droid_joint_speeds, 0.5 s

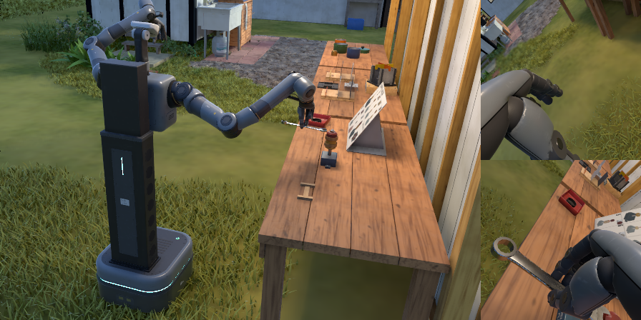R joints -42 62 84 83 90 -101 -40, 150 -753 1021, -1 -1 -100, 100 -3 -1, 12, tips 17 32 123, 25 60 125, 6 61 124, -13 42 56. L joints 97 70 -49 100 85 -99 52, 577 184 1253, 0 0 -100, -100 -1 0, 96, tips 17 13 122, 29 -106 123, 6 -107 125, -18 -107 121. Torso joints 567. Base. Camera -1837 -1078 1719, 87 27 -41, 31 -95 4

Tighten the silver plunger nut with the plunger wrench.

[0.01, -0.07, -0.04, 0.11, -0.12, 0.15, -0.03, 0.99, 0.002, 0.008, -0.002, 0.000, -0.007, -0.004, 0.000, -0.006, -0.004, 0.000, 0.002, 0.000, 0.00, 0.00, 0.00, 0.00, 0.00, 0.00, 0.00, 0.00, 0.000, 0.000, 0.000, 0.000, 0.000, 0.000, 0.000, 0.000, 0.000, 0.000, 0.000, 0.000, 0.000, 0.000, 0.000, 0.000]
